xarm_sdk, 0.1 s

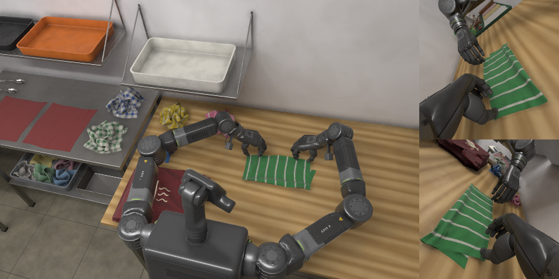R 608 -276 47, 1 5 -100, 10 99 5, 34, tips 15 22 125, 21 71 125, 4 72 125, -12 72 121, -27 74 110. L 592 -70 47, 0 -5 -100, -21 98 -5, 33, tips 15 -23 124, 21 -71 126, 4 -72 125, -12 -72 122, -28 -74 110. Base. Camera -302 -254 1293, 58 24 -78, 27 -96 -10
right.set_servo_cartesian([608.1, -275.7, 46.8, 177.2, 0.1, 174.4])
right.set_gripper_position(298)
right.move_thumb(15.1, 22.4, 124.5)
right.move_index(21.0, 70.7, 125.4)
right.move_middle(4.2, 71.5, 125.3)
right.move_ring(-12.4, 72.2, 121.5)
right.move_little(-27.4, 74.0, 109.5)
left.set_servo_cartesian([591.6, -69.8, 46.8, -177.3, -0.4, -168.1])
left.set_gripper_position(296)
left.move_thumb(15.3, -22.9, 124.5)
left.move_index(20.9, -70.8, 125.6)
left.move_middle(4.1, -71.8, 125.3)
left.move_ring(-12.3, -72.2, 121.8)
left.move_little(-27.9, -74.4, 109.6)
base.move(0.0, 0.0, 0.0)

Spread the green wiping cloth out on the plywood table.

right.set_servo_cartesian([621.1, -273.5, 37.0, 178.2, -0.1, 180.9])
right.set_gripper_position(300)
right.move_thumb(15.2, 21.8, 124.5)
right.move_index(21.0, 70.5, 125.4)
right.move_middle(4.1, 71.9, 125.4)
right.move_ring(-12.4, 72.4, 121.5)
right.move_little(-27.4, 73.6, 109.5)
left.set_servo_cartesian([604.2, -69.2, 36.2, -177.9, -0.1, -174.6])
left.set_gripper_position(293)
left.move_thumb(15.3, -22.5, 124.5)
left.move_index(20.9, -70.3, 125.6)
left.move_middle(4.1, -71.9, 125.4)
left.move_ring(-12.4, -72.0, 121.9)
left.move_little(-27.9, -74.2, 109.6)
